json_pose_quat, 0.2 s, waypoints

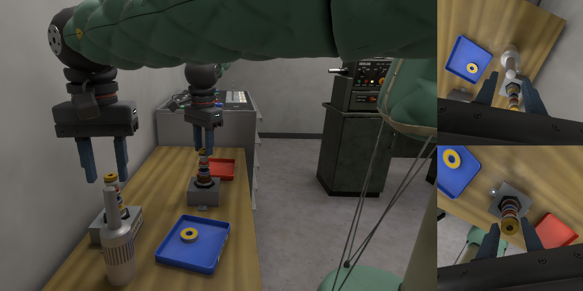R 665 341 161, 0 -1 -100, 89 -47 0, 36. L 709 655 221, 0 0 -100, 91 42 0, 41. Camera 402 959 414, 31 -89 -34, -94 -34 1
{"right": {"position": [0.665, 0.341, 0.161], "rotation": [0.002, 0.856, 0.517, -0.003], "gripper": 0.036}, "left": {"position": [0.709, 0.655, 0.221], "rotation": [0.001, 0.538, 0.843, -0.001], "gripper": 0.041}}

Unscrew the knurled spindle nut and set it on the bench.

{"right": {"position": [0.665, 0.342, 0.161], "rotation": [0.002, 0.957, 0.289, -0.001]}, "left": {"rotation": [0.002, 0.538, 0.843, -0.001]}}
